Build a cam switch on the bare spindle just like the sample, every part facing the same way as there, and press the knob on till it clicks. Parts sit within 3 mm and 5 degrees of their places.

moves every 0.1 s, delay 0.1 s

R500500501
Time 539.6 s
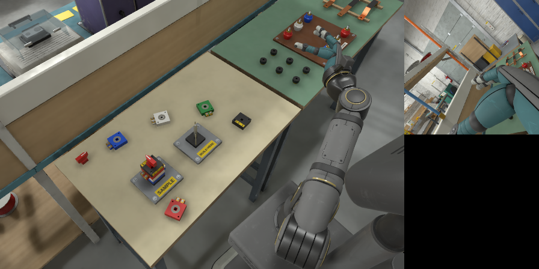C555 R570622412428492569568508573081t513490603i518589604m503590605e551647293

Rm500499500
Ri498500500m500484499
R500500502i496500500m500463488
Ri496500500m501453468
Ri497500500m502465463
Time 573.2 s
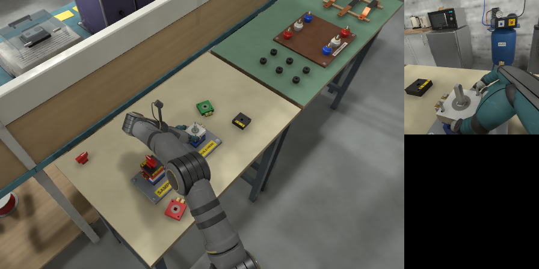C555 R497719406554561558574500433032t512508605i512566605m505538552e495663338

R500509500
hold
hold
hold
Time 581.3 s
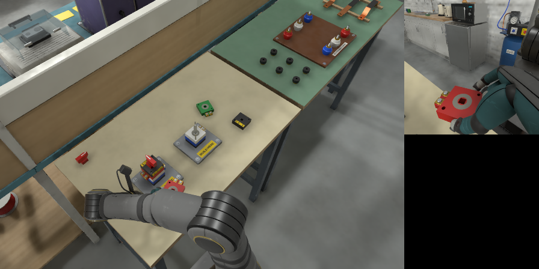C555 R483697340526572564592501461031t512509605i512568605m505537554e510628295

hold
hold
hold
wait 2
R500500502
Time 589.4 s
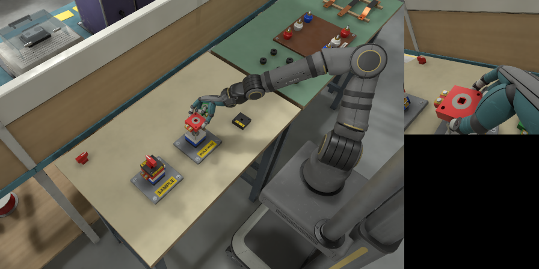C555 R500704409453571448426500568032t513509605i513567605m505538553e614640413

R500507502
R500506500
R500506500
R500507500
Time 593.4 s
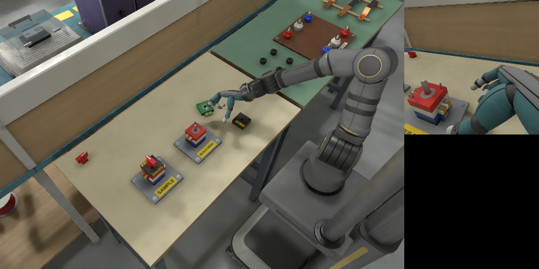C555 R519712424451568445425500567046t513500605i513578605m505537562e613633402

R563511538
R562512538498498502500e522510509
R560514536498499502500e521512511
R549518527
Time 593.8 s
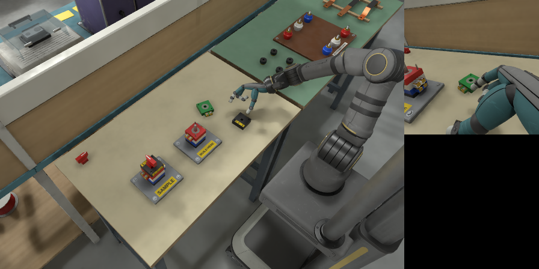C555 R544716438450565442424500565046t513500605i513578605m505537562e623636403

R527521512498499501500
R507520500
R497513495
hold
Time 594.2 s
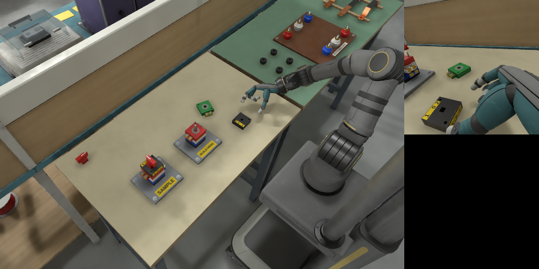C555 R550722441450563441424500565046t513500605i513578605m505537562e627640407

hold
hold
R495505497
R491510492
R484518484
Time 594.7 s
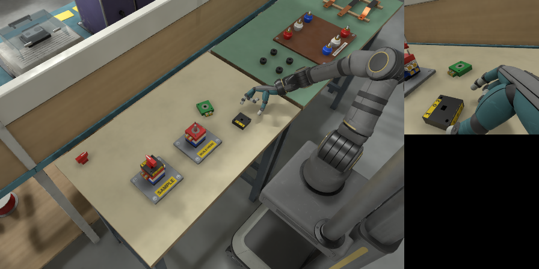C555 R550723440450563441424500565046t513500605i513578605m505537562e628641408

R481522479501501499500e504512514
R483520481e503512513
R489514487e502508509
R495506494500500500500
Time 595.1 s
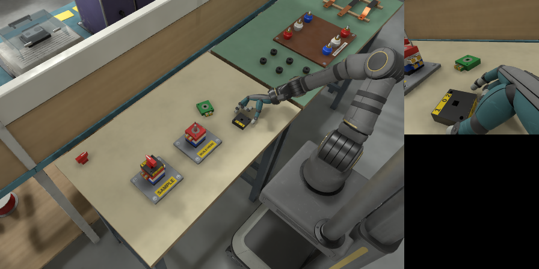C555 R544730434450564441424501565046t513500605i513578605m505537562e629645412

R498502498
hold
hold
hold
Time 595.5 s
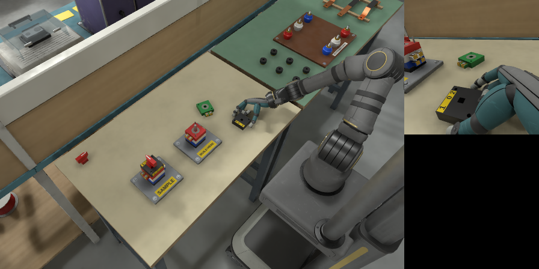C555 R543732432450564441424500565046t513500605i513578605m505537562e630646414

Rt500504500i500495500
hold
Rt500504500i500495500
Rt500504500i500495500
Ri500495500
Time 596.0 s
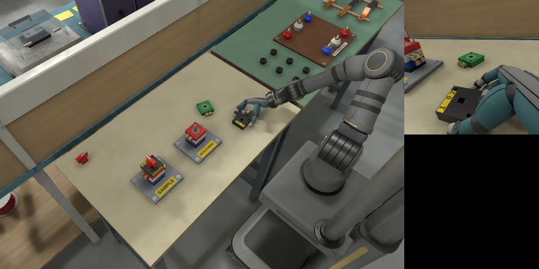C555 R543732432450564441424501565039t513504605i513573605m505537562e630646414

Rt500503500i500495500
Rt500503500i500495500
Rt500503500i499500500
Rt500503500i500496500
Rt501511500i501489499m500500498
Rt501517498i502481497m500500497
Rt501519498i502481497
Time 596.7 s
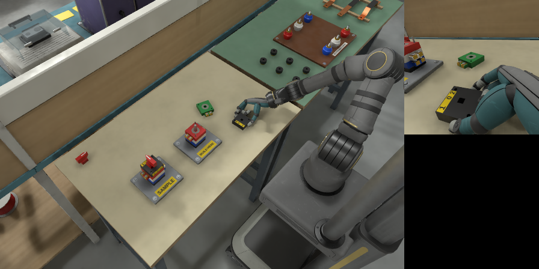C555 R543732433450564441424501565032t513508605i513567605m505537560e630646414

R500496500t501520497i502480496m500500497
R500488500500501500500t501520497
R495472501500505500500m500500497
R487452503500513500500e487466457
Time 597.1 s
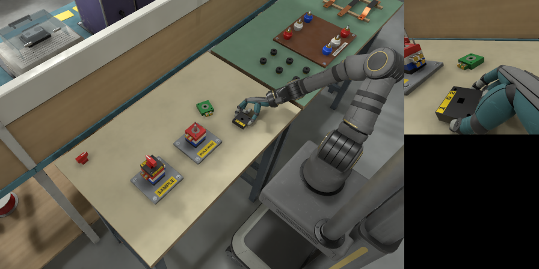C555 R543730433450564442425501566031t513508605i514567605m505537557e629645413

R480444503500518500500e478460444
R478448502500520501500m500500498e469463439
R477457501500519501500e472474446
R476462502499520501500e496488462
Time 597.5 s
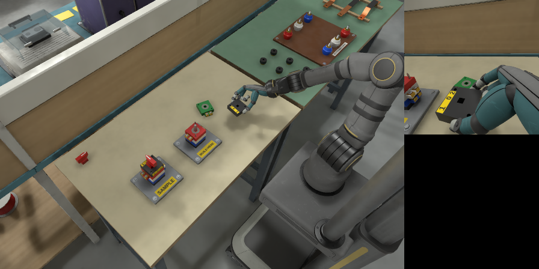C555 R536712434439564453439500579031t513508605i514567605m505537555e622632396

R470456502499524500500m500501498e521500477
R466447502500528501500e528504482
R468448500501528501500e506497471
R471458497501524501500e482491462
